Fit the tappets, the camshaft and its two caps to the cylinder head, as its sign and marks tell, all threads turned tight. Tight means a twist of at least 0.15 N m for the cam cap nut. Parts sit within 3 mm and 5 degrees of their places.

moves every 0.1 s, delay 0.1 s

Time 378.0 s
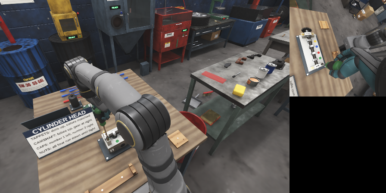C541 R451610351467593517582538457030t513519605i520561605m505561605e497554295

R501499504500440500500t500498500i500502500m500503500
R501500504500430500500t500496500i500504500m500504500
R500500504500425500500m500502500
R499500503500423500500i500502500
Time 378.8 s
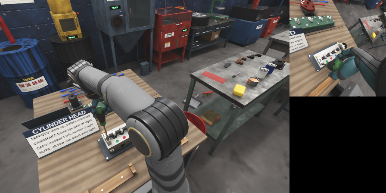C541 R457609351478592468553539576038t513514604i520565605m505565605e510549288

R497500501501423500500
R497499501501422500500
R498499500501423500500
R498499500501422500500
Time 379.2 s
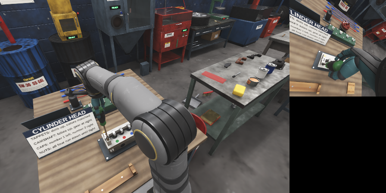C541 R457609350508592463480538590039t513514604i520565605m505565605e512548286

R498500499500422500500
R498500498500422500500
R498500498500422500500
R499500498500422501500
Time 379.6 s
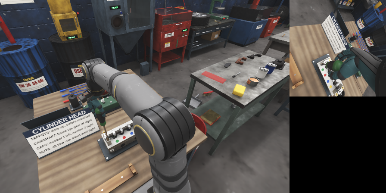C541 R457609350533592481421538547039t513514604i520565605m505565605e512549288

R500500498500422501500
R501500497500422501500
R501500498500423501500
R502500498500423500500
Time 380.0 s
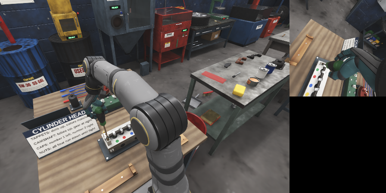C541 R457609350536592511411538474039t513514604i520565605m505565605e511550293

R503500498500423500500
R503500498500422500500
R504500499499422500500
R504500500500422500500
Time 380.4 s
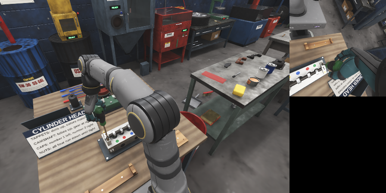C541 R451610351517592534458538418039t513514604i520565605m505565605e502554298

R504500501500424500500
R503500501500433500500
R502500501499445500500
R502500501499464500500
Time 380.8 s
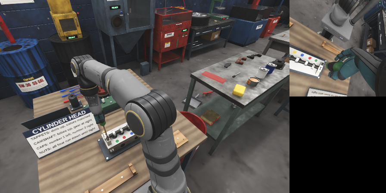C541 R451610351488592537528538412039t513514604i520565605m505565605e501555301

hold
R501500501500492500500
hold
hold
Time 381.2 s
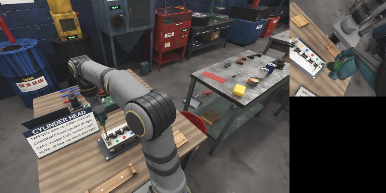C541 R451610351480593532548538421039t513514604i520565605m505565605e501555301

hold
hold
hold
Rt500501500i500499500m500499500
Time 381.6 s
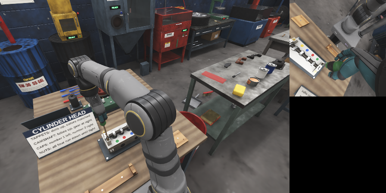C541 R451610351480593532548538421039t513514604i520565605m505565605e501555301

R500499500500502500500t500505500i500495500m500495500
R500499500500505500500m500495500
R500499500500516500500t500505500i500494500m500495500
R499499500500529500500t500502499i500499499m500498499
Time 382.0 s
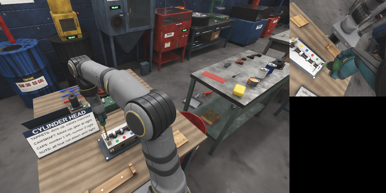C541 R451610351481593533546538420033t513517605i520561605m505563606e501555301

R498500500500546500500t500508498i499497499m500495498
R497500501500560500500t501514497i499495499m500493498
R497499501500570500500t501515497i499494499m500492498
R497499501500575500500i499494499m500491498
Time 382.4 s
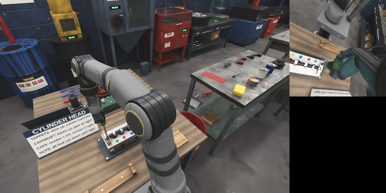C541 R451610351498592538504538408031t513518604i520560605m505563605e501555301

R497499502500577500500t500509498i499496499m500493498
R497499503500577500500
R498499503500577500500
R498499504500577500500
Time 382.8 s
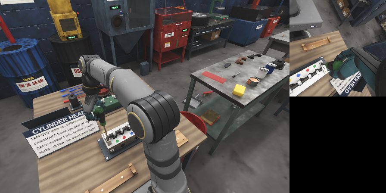C541 R451610352527592527436538433031t513518604i520560605m505563605e502554299

R499499504500578501500
R500499504500578501500
R501499504501578500500t501511498
R501498504500577500500t500510498
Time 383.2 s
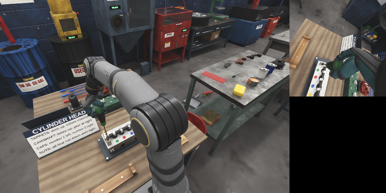C541 R451610352538593499408538502031t513518604i520560605m505563605e505552293

R502498504500577500500
R502499504500577500500
R503499503500578500500
R503499502501578500500
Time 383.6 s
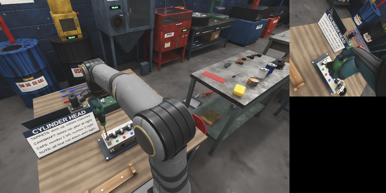C541 R451610352526592472438538569031t512518604i520560605m505563605e506550288

R504499502501578500500
R504498501501578500500
R504498501500578500500
R504498500500578500500
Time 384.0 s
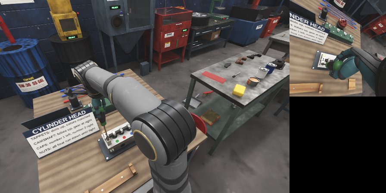C541 R451610352497592462508538592031t512518604i520560605m505563605e506550287

R504499499500578500500
R503499498500578500500
R503499498500578500500
R502499498500577500500
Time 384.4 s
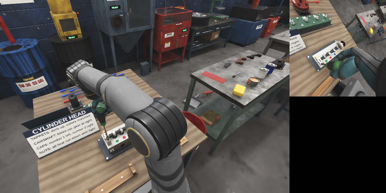C541 R451610352470592476573538556031t512518604i520560605m505563605e503551289

R502499497500577500500
R501499497500576499500
R500499497500567499500
R500499498500555500500
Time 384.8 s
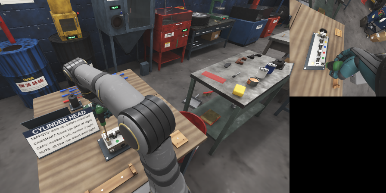C541 R451610352462593506591538486031t512518604i520560605m505563605e499553293

R500499499500537500500
hold
Rt502509499i500497500
hold
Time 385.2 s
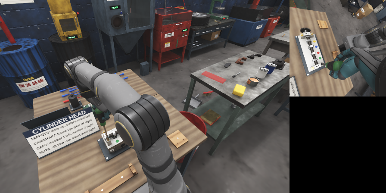C541 R451610351468593520579538451031t512518604i520560605m505563605e497554295

hold
hold
hold
R501499501500498500500t500507499m500494499
R501499501500494500500t500502500i500499500m500498500
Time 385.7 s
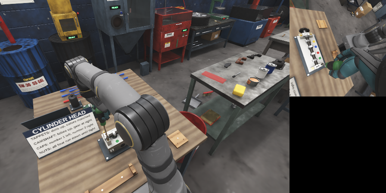C541 R451610352468593520578538450031t514518605i520560605m505563605e497554295

R501499501500484500500t500499500i500501500m500501500
R501500502500471501500t500499500i500502500m500502500
R501500503500454501500t500498500i500502500m500502500
R501500503500440500500t500498500i500503500m500502500
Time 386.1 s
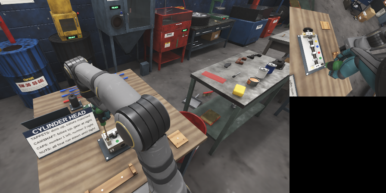C541 R451610352466593516584538461034t513517605i520562605m505564606e497554295

R501500504500430500500t500497500i500503500
R500499504500425500500m500500499
R499499504500423500500
R498499503500423500500t499499500m500499500
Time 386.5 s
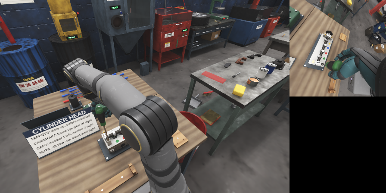C541 R451610352463592490590538522038t513514605i520565605m505566606e500552292

R498499503501423500500
R498500502501423500500
R498500502501422500500
R497500501501422500500
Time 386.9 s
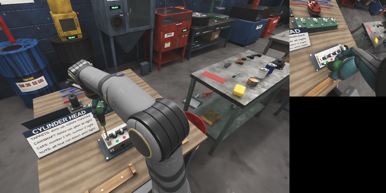C541 R457608351481592466545538581039t513514605i520565605m505565605e510549287

R497499501501422500500
R497499500501423500500
R497499500501423500500
R498500499500423500500
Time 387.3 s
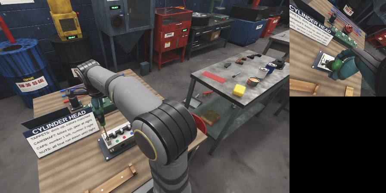C541 R457608350512592464471538588039t513514605i520565605m505565606e513548286

R498500498500422500500
R499500498500422500500
R499500498500422501500
R500500498500422501500
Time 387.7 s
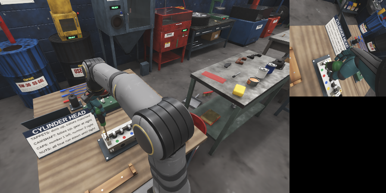C541 R457608350535592484416538539039t513514605i520565605m505565606e512549289

R501500498500422501500
R501499497500422501500e496506520
R502499498500422500500
R503500498500422500500
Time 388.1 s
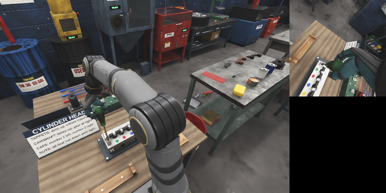C541 R451610351535592514414538465039t513514605i520565605m505565606e504552295

R504500499500423500500
R504500499500423500500
R504500500499423500500
R503500500499424500500
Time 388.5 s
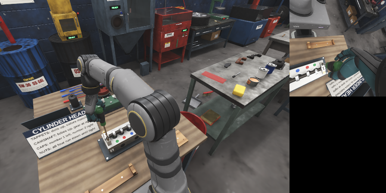C541 R451610351513592536467539414039t513514605i520565605m505565606e502554300

R503500501499433500500
R503499501500445500500
R502499501500463500500
hold
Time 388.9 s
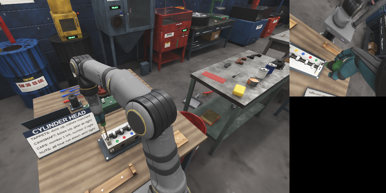C541 R451610351486593535534538414039t513514605i520565605m505565606e502555301

hold
hold
hold
hold
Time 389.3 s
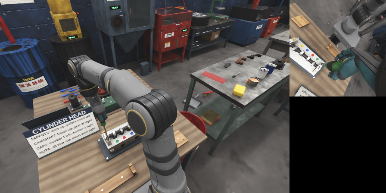C541 R451610351480592532548538421039t513514605i520565605m505565606e502555301

hold
hold
hold
R500500501500502500500t500506500i500494500m500495500
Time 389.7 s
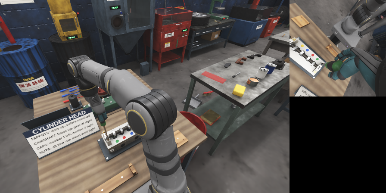C541 R451610351480592532549538421039t513514605i520565605m505565606e502555301

R500500501500506500500
R500500500500516500500m500494500
R499500500500529500500t500503499i499498499m500499499
R498500500500546500500t501510498i499496499m500497498
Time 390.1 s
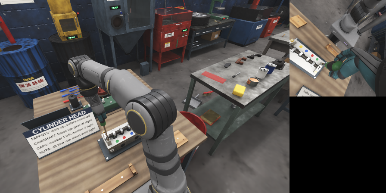C541 R451610351483592534541538417033t512516605i521561606m505561606e501555301

R497500500500560500500t502516497i499494499m500494498
R497500500500570500500t502516497i499493499m500493498
R497500501500575501500i499492499m500492498
R497500502500577501500
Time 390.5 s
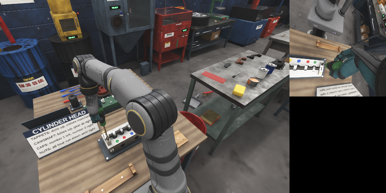C541 R451610351506592538486538409031t512518605i520561605m505562605e502555301

R497500503500577501500
R498500503500577500500t502515496
R498500504500577500500
R499500505500578500500
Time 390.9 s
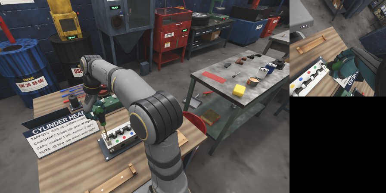C541 R457609350531592522424538447031t512518605i520561606m505562605e510552297

R500500505500578501500
R501500505500578501500
R501500504500577500500
R502500504500577500500
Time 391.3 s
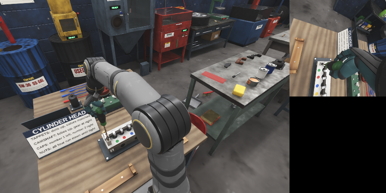C541 R451610352537593492410538521031t512518604i520561606m505562605e505551292

R502500504500577500500
R503500503500578500500
R503500502500578500500
R504500502500578500500
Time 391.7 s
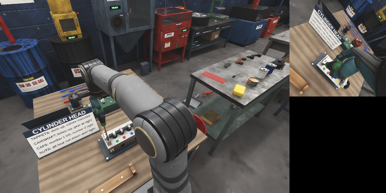C541 R457609350520592467453538579031t512518604i520561606m505562605e513548287

R504500501500578500500
R504500501500578500500
R504500500500578500500
R504500499500578499500
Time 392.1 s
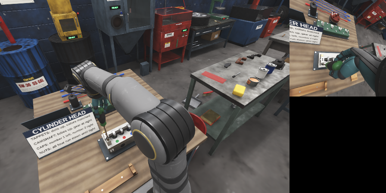C541 R457609350489592463526538589031t512518604i520561606m505562605e512548286

R503500498500578499500
R503500498500578499500
R502500497500577500500
R501500497500577500500
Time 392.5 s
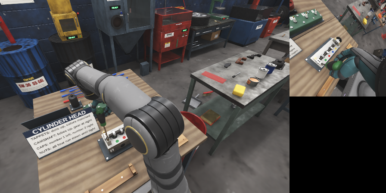C541 R451610352466593483583538540031t513518604i520561606m505562605e502551290

R500500497500576500500
R500500497500567500500
R500500498500555500500
R500500499500537500500
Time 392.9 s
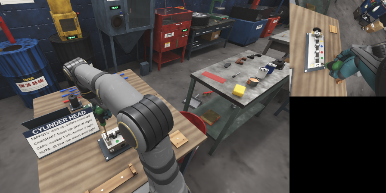C541 R451610351464593512588538471031t513518604i520561606m505562605e498553294

hold
hold
hold
hold
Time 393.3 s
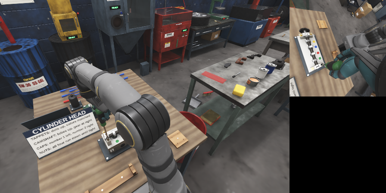C541 R457609350468593520579537451030t513518604i520561606m505562605e503552294

hold
R500500501500498501500t501511498i499494499m500494499
R500500501500494501500t500504500i500498500m500498500
R500500501500484501500t500499500i500501500m500501500
R501500502500471500500t500499500i500501500m500502500
